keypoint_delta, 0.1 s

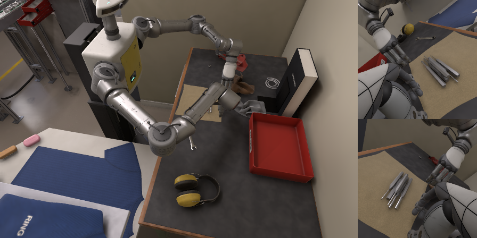R 217 847 721, 0 100 0, 20 0 98, 30, tips 15 28 134, 25 73 135, 6 74 135, -11 74 131. L 260 845 917, 0 100 0, 20 0 98, 30, tips 15 -27 134, 25 -73 136, 6 -74 135, -11 -75 131. Base. Camera 1820, -1 78 62, 100 1 0

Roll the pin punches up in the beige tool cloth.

R499517501500500495502500504t500500500m500500500r500500500 L499518500499500495501500504t500500500i500500500m500500500r500500500 B500500500
